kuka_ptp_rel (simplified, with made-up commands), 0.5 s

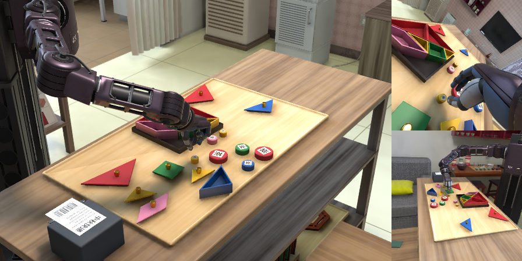R joints 79 76 -98 80 135 -49 -73, 474 -365 70, 6 10 -99, 59 80 12, 17, tips 13 24 104, 20 54 105, 5 54 105, -9 34 55, -18 33 50. Torso joints 614. Base. Camera 459 -1608 838, 1 86 -51, 100 -2 -1

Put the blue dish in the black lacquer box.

PTP_REL {A1 4.02, A2 -8.98, A3 -4.51, A4 -20.33, A5 -7.96, A6 4.98, A7 23.41}
GRIP(17.1)
SET_torso({t1 0.9})
